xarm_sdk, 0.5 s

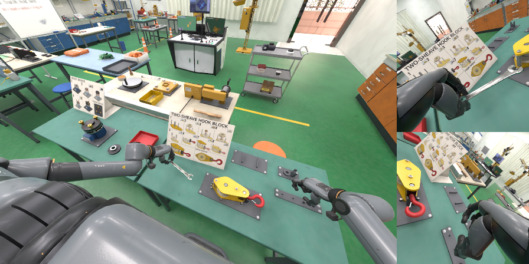R 494 -314 944, 0 1 -100, 81 58 1, 14, tips 17 25 108, 26 68 109, 6 43 75, -13 40 67. L 411 331 937, 3 -13 -99, -96 26 -7, 10, tips 18 -32 123, 25 -59 125, 6 -57 123, -13 -38 59. Base. Camera 123 32 1578, 63 27 -73, 40 -92 0
right.set_servo_cartesian([494.1, -314.2, 944.2, 179.5, -0.3, 125.5])
right.set_gripper_position(128)
right.move_thumb(17.5, 24.6, 107.8)
right.move_index(25.9, 67.8, 108.6)
right.move_middle(5.6, 43.5, 74.8)
right.move_ring(-13.1, 40.0, 67.1)
left.set_servo_cartesian([411.1, 331.2, 937.2, -176.2, -6.6, -105.2])
left.set_gripper_position(84)
left.move_thumb(17.9, -32.1, 122.8)
left.move_index(24.6, -59.1, 124.8)
left.move_middle(5.6, -57.1, 123.3)
left.move_ring(-13.1, -38.0, 59.0)
base.move(0.0, 0.0, 0.0)

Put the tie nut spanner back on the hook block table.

right.set_servo_cartesian([494.1, -314.4, 944.2, 179.5, -0.3, 125.5])
right.set_gripper_position(131)
right.move_thumb(17.4, 24.4, 107.8)
right.move_index(25.8, 67.8, 108.6)
right.move_middle(5.6, 43.4, 74.1)
right.move_ring(-13.2, 39.9, 67.1)
left.set_servo_cartesian([383.7, 417.5, 873.4, -176.2, -7.5, -103.2])
left.set_gripper_position(1)
left.move_thumb(23.2, -67.9, 105.3)
left.move_index(22.5, -37.6, 114.7)
left.move_middle(5.6, -41.3, 115.0)
left.move_ring(-13.4, -38.1, 58.9)
